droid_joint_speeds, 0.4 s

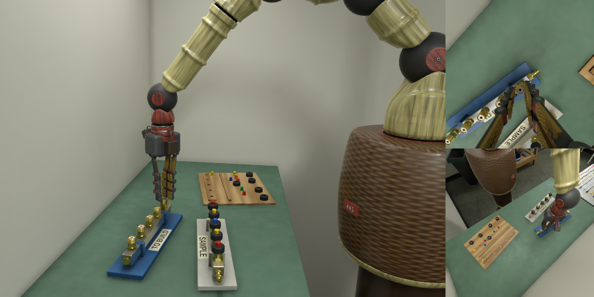R joints 23 46 27 70 0 37 -144, 651 -265 938, 0 0 -100, -86 -51 0, 20. Torso joints 410. Base. Camera 771 769 1333, -27 -93 -24, -96 27 3

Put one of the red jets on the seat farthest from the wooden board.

[0.09, -0.17, 0.06, 0.16, 0.00, -0.05, -0.08, 0.85, 0.000, 0.000, 0.000, 0.000]
